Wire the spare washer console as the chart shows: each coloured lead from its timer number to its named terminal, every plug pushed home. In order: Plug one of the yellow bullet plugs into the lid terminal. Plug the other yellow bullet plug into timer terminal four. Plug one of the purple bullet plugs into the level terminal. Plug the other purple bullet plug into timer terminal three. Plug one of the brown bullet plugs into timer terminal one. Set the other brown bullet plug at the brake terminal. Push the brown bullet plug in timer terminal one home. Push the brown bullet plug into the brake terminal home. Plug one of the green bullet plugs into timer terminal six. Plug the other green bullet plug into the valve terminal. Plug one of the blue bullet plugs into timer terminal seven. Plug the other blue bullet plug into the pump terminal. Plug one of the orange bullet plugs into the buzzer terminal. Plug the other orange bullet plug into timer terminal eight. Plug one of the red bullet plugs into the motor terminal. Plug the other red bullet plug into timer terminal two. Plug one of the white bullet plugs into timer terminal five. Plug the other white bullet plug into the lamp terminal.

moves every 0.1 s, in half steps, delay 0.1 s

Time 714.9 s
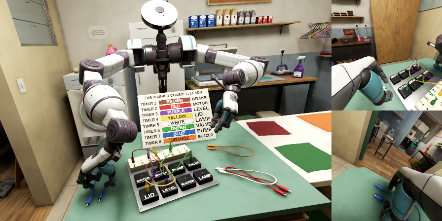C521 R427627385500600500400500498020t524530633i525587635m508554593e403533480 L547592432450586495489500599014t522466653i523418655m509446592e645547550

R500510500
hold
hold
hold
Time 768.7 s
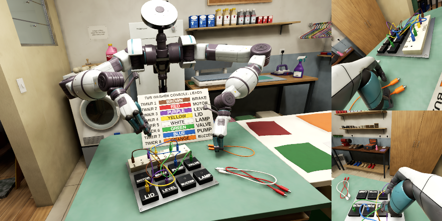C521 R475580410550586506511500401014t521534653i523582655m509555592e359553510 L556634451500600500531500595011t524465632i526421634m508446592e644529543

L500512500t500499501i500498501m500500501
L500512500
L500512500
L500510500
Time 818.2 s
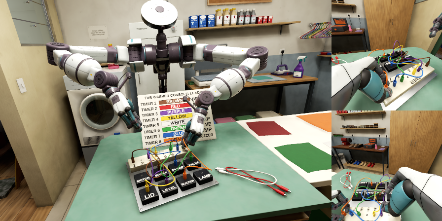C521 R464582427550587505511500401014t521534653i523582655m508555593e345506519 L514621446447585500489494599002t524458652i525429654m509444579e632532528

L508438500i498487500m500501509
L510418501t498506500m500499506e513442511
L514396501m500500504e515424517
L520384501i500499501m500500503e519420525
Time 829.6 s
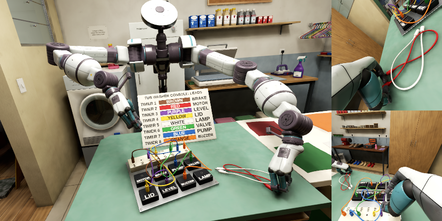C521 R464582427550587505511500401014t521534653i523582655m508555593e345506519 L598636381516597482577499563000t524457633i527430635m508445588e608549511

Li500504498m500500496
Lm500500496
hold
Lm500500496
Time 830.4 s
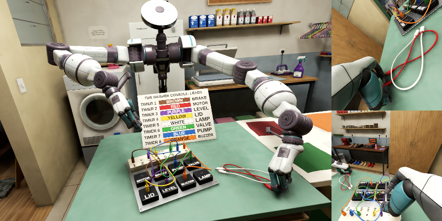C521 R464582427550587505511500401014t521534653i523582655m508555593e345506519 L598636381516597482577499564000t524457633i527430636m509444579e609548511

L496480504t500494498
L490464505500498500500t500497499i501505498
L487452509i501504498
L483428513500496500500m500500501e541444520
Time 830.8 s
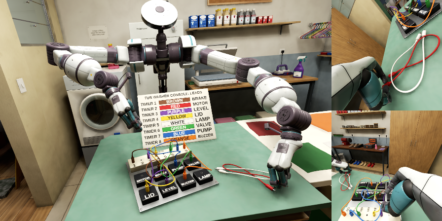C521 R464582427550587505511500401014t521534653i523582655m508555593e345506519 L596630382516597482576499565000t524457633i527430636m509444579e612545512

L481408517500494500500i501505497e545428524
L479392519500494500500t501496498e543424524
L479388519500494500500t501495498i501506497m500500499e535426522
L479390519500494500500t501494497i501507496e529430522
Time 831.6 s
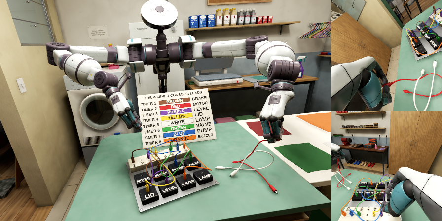C521 R464582427550587505511500401014t521534653i523582655m508555593e345506519 L588586389519597482570500571000t525457633i527430636m509444579e627516522

L481386515500494500500e505440512
L483386515500494500500t500494498e503438514
L483384513500492500500t500495498i501506497e499440512
L483388515500492500500t500496498i501505497e497446510
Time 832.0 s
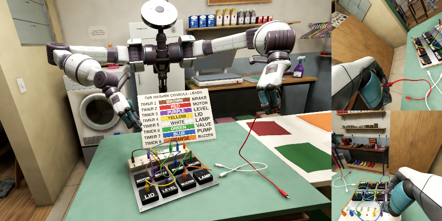C521 R464582427550587505511500401014t521534653i523582655m508555593e345506519 L585561392520596483567500575000t524457633i527430636m509444579e629503525

L483388515500494500500t501497499i501503498e494444508
L483384515500494500500m500500501e492446508
L485386519500494500500t500497499m500500502e491446510
L489390523500492500500e493448514
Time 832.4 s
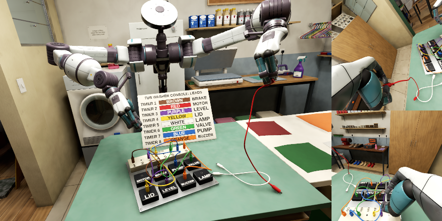C521 R464582427550587505511500401014t521534653i523582655m508555593e345506519 L581536396521596483563500578000t525457634i528430635m509444579e628491528

L493386526500492498500e493450516
L498386532500490498500i500504498e495448520
L504398538502490500500e499452526
L504426528500494500500
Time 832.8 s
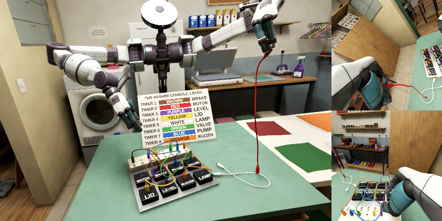C521 R464582427550587505511500401014t521534653i523582655m508555593e346506519 L580509403523596485557500582000t524457634i527430635m509444581e627477534

L503476512
hold
hold
hold
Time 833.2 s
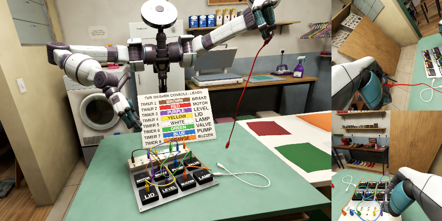C521 R464582427550587505511500401014t521534653i523582655m508555593e346506519 L581506405523596485556499583000t524457634i527430636m509444581e627476535

Lm500501501
L498498504
L498498502
hold
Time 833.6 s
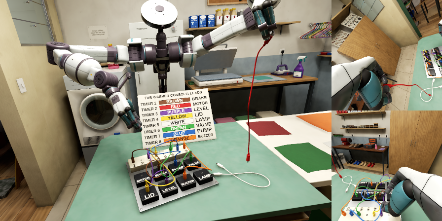C521 R464582427550587505511500401014t521534653i523582655m508555593e346505519 L581506405523596485556499583000t524457634i527430636m509445581e627476534

hold
hold
hold
hold
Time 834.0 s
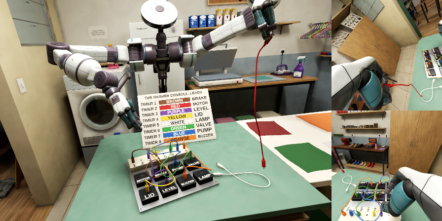C521 R464582427550587505511500401014t521534653i523582655m508555593e346506518 L581506404523596485556499583000t524457634i527430636m509445581e627476534

hold
hold
L500500500
R502500500t500498501i500502500
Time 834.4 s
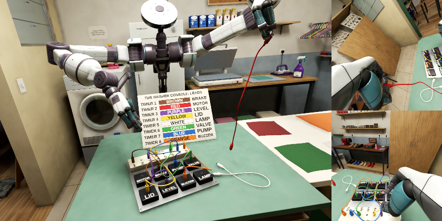C521 R464582427550587505511500401014t521534653i523582655m508555593e346505519 L581506405523596485556499583000t524457634i527430636m509445581e627476534

R512500501 L502496504500498500500t501494497i501506496
R528500504 L504492508t501493497i502507496m500499499
R558500509 L507484514500498500500i502508496m500499498
R583500513 L513478521500496500500
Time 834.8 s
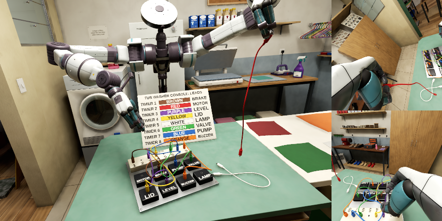C521 R471582428550587505511500401017t521532654i523584655m508555593e349506515 L581504406524596485555499584000t525457634i528430635m509444581e628475536

R601502513e553506443 L519470527500494500500m500500498
R611500514e566502435 L522466535500492500500e516484531
R615500514e572504436 L532476546500492500500e524488541
R615496514e577502438 L539478554498492500500t501492496e535494552
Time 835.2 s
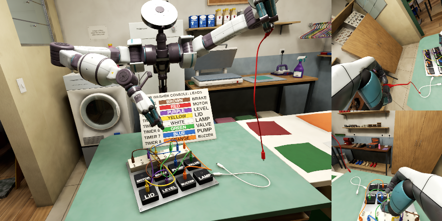C521 R491583430550587506511500401017t521532654i523584655m508555593e358507505 L585499412524596486551499586000t525457634i528430636m509444579e630474540

R613506518e581508440 L547502561500492498500e541508556
R615504516e585512442 L553508563500490498500e543514560
R613510514e589514447 L553520561500490500500t501490496i501510495e543522560
R613512514e593516449 L551532559502492500500t501489495i501511494e543528558
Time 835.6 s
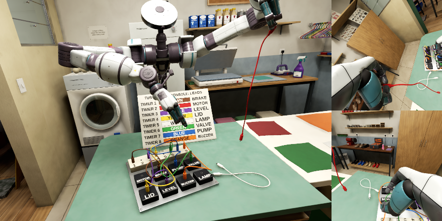C521 R516583434550587506511500401017t521532654i523584655m508555593e376508492 L595499426527596487545500589000t525457634i528430636m509445579e639474552

R613516514e597518453 L543546550502492500500t501487494i502513493e537530552
R611522514e598524457 L534564540502494500500t502485493i503514492e534536544
R607530514e600528463 L523570525500496500500t502484492i503515491e526534531
R603540514e598534469 L513572515t501485492i502514491e519530521
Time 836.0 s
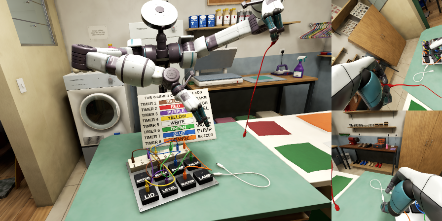C521 R540587437549587506511500401017t521532654i523584655m508555593e397512482 L604510436527596488541500591000t525457634i529431636m509445579e647481564

R591560513e591548477 L506568506t500490495i500511494m500499499
R576578510e579562484 L502560502t500493496i499508495
R548588505e552566493 L500548502
R518592503e528568498 L498542502
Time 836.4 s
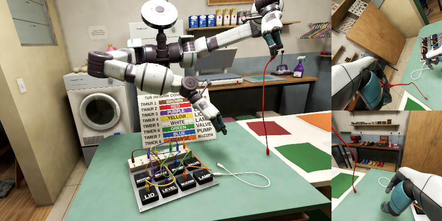C521 R559601439549587506511501401017t521532654i523584655m508555593e417521476 L606524437527596489540500592000t525457634i527431636m509444578e651487568

R502572500e510554501 L500524500m500500501
R496548500e502536502 L498514500
R496520500 L498506500
hold
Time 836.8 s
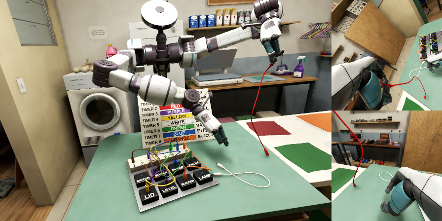C521 R560614439550587506511500401017t521532654i523584655m508555593e421532476 L605529437527596488540500592000t524457634i527431636m509444579e652489568

hold
hold
L500500500
hold
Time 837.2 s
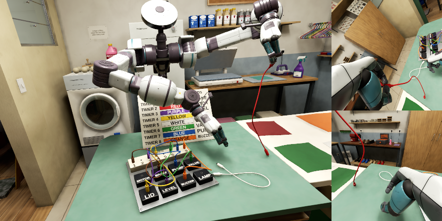C521 R560615440550587505511500401017t521532654i523584655m508555593e421533476 L605529437527596489540500592000t524457634i527431636m509444579e652489568

R500500500
L500500498
hold
hold
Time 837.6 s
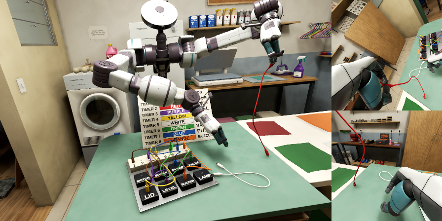C521 R560615440550587505511500401017t521532654i523584655m508555593e421533476 L605529437527596489540500592000t524457634i527431636m509444579e652489568

hold
hold
R500496500
R500488500
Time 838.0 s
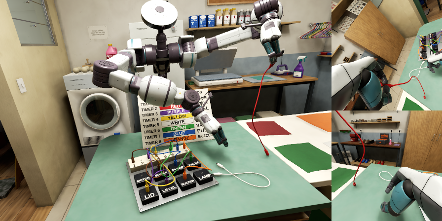C521 R560615439550587505511500401017t521532654i523584655m508555593e421533476 L605529437527596489540500592000t524457634i527431636m509444579e652489568

R500476500
R500462500
R498438500e492454498
R492416500e486436499
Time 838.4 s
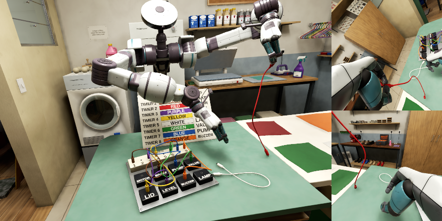C521 R560606439550587505511500401017t521532654i523584655m508555593e419527476 L605529437527596489540500592000t524457634i527431636m509444579e652489568

R470398496e464426506
R444400495e439428513
R412420491e413440521
R388450488e396458530
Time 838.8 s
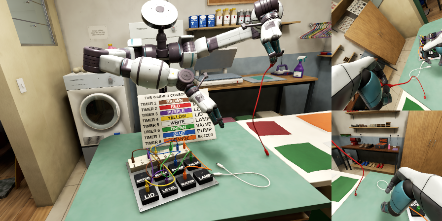C521 R551587439550587505510499401017t521532654i523584655m508555593e412515477 L606529437527596488540500592000t524457634i527431636m509444579e652489568

R377472485e390474538 L498498500
R373488485e387484546
R373500487e391492550
R377500485e397492555
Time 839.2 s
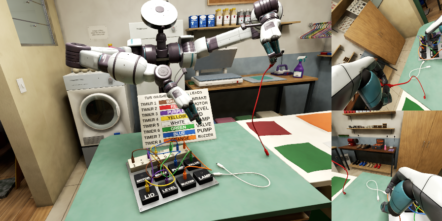C521 R525582436550587505510499401017t521532654i523584655m508555593e389509485 L605529437527596488540500592000t524457634i527431636m509444579e652489568

R382506488e407496555
R396504488e421496552
R426514494e450502535
R460514494
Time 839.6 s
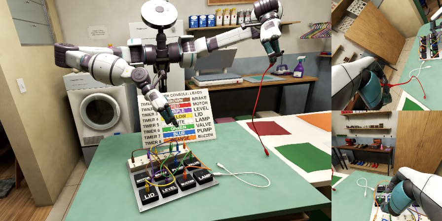C521 R501583433550587505510500401017t521532654i523584655m508555593e368508497 L605529437527596488540500592000t524457634i527431636m509444579e652489568

R486508497
R496504498
hold
hold
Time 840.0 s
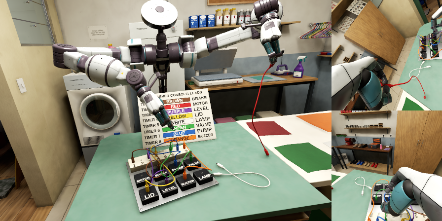C521 R498585433550587505511500401017t521532654i523584655m508555593e364509500 L606529437527596489540500592000t524457634i527431636m509444579e652489568

R512506499498498500500
R530512496498494498500
R560522493496486496500e542516468
R587530489492480494500e558524459
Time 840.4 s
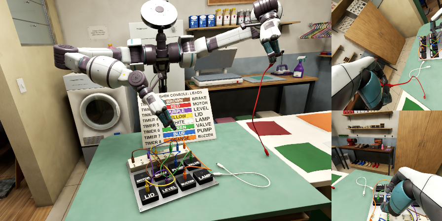C521 R504587432551586507516498401017t521532654i523584655m508555593e369511496 L605529437527596488540500592000t524457634i527431636m509444579e652489568

R603538486490478493500e571536454
R609538484490478491500e577540454
R611542486491476489500e583544454
R611540486491476489500e586544459
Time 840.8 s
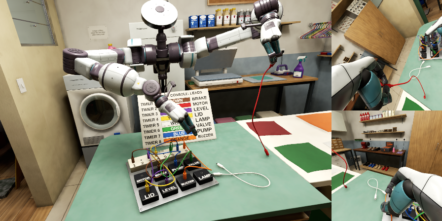C521 R525595429553584510530492405017t521532654i523584655m508555593e382516488 L606529437527596489540500592000t524457634i527431636m509444579e652489568

R613540486491476489500e592542463
R613540486491476487500e598538467
R613542486493476488500e606532472 Lt501493497
R613542486493476488500
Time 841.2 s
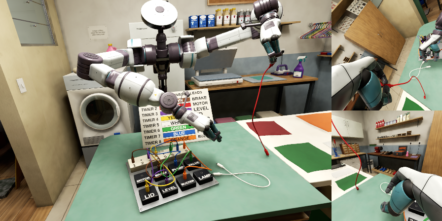C521 R552604426557580516549483414017t521532654i523584655m508555593e409524478 L605529437527596489540500592000t525457634i527431636m509444579e652489568

R615542488493476488500
R615546490495476488500
R615544490495478488500
R613544490495478488500
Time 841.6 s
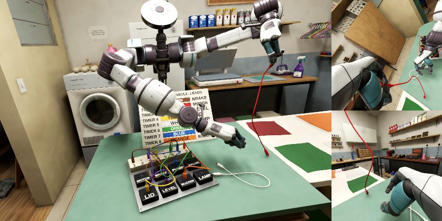C521 R573612424560576524561476424017t521532654i523584655m508555593e431524475 L605529437527596489540500592000t525457634i527431636m509444579e652489568

R612546494495478488500e637562517
R610542498497480488500e621590527
R590542507498484492500e592594531
R567534514496490494500e566580532
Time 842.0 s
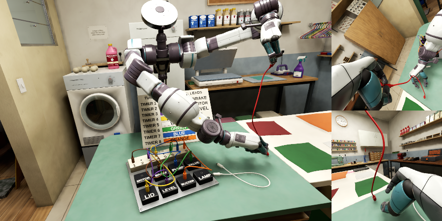C521 R597621424561572532570469436017t521532654i523584655m508555593e462535478 L606530437527596489540500592000t525457634i527431636m509444579e652489568

R541524516498496496500e531556522
R521518519e505538510
R509514515
R506502506498502498500
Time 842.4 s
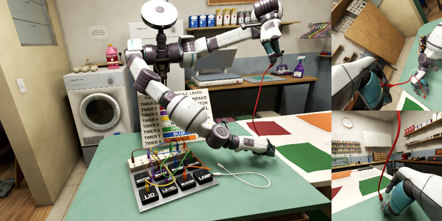C521 R605627428561571534572467439017t521532654i523584655m508555593e471548483 L605529437527596489540500592000t525457634i527431636m509444579e652489568

R502502504
hold
hold
hold
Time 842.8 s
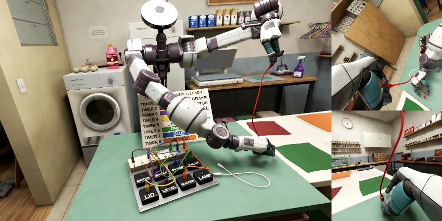C521 R606627429562571533572466439017t521532654i523584655m508555593e470549483 L605529437527596489540500592000t525457634i527431636m509444579e652489568

hold
hold
hold
Rt501502500i500499500
